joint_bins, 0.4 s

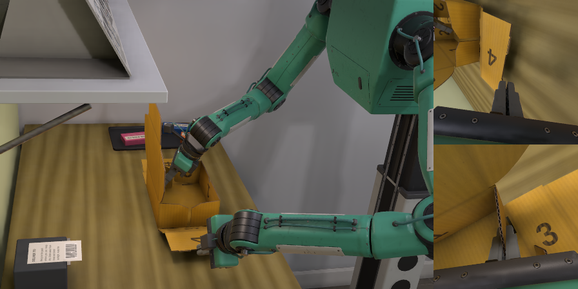R joints 17 26 -48 97 1 -76 67, 567 -190 26, 50 -17 -85, -31 -95 1, 2. L joints 25 52 -55 95 92 -38 19, 538 220 73, 26 -68 -68, 0 71 -71, 2. Torso joints 867. Base. Camera 821 1290 862, -24 -87 -42, -97 22 9

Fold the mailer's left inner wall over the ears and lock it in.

128 128 128 128 128 128 128 10 127 126 128 124 130 129 123 14 128 128 128 128
